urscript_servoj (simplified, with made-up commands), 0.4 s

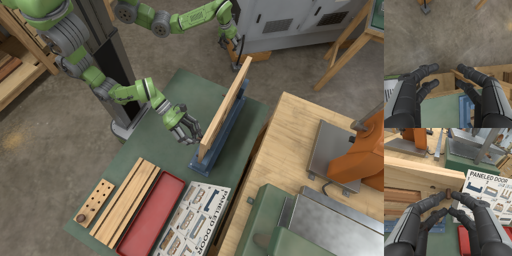R joints 1 -22 49 104 148 84 -125, 599 -239 278, 87 -15 -48, -2 -96 26, 10, tips 19 -12 147, 18 14 147, -18 8 146, -18 -8 146. L joints 20 -24 79 64 129 123 -68, 496 391 169, 26 25 -93, 97 -7 25, 35, tips 19 25 146, 18 -26 147, -18 -26 147, -18 25 147. Torso joints 684. Base. Camera 712 -497 972, -19 38 -91, 88 47 1
right: servoj([0.0185, -0.3768, 0.8614, 1.8165, 2.5819, 1.4621, -2.1812])
right: rq_move(236)
right: set_thumb([0.019, -0.012, 0.147])
right: set_index([0.018, 0.014, 0.147])
right: set_middle([-0.018, 0.008, 0.146])
right: set_ring([-0.018, -0.008, 0.146])
left: servoj([0.3550, -0.4247, 1.3788, 1.1200, 2.2458, 2.1517, -1.1862])
left: rq_move(184)
left: set_thumb([0.019, 0.025, 0.146])
left: set_index([0.018, -0.026, 0.147])
left: set_middle([-0.018, -0.026, 0.147])
left: set_ring([-0.018, 0.025, 0.147])
set_torso([0.684])
set_base([0.000, 0.000, 0.0000])

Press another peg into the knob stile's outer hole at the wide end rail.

right: servoj([0.0198, -0.4082, 0.8648, 1.8482, 2.5812, 1.4668, -2.1845])
right: rq_move(224)
right: set_thumb([0.019, -0.016, 0.147])
right: set_index([0.018, 0.015, 0.146])
right: set_middle([-0.018, 0.015, 0.147])
right: set_ring([-0.018, -0.014, 0.146])
left: rq_move(185)
set_base([0.000, 0.000, -0.0002])
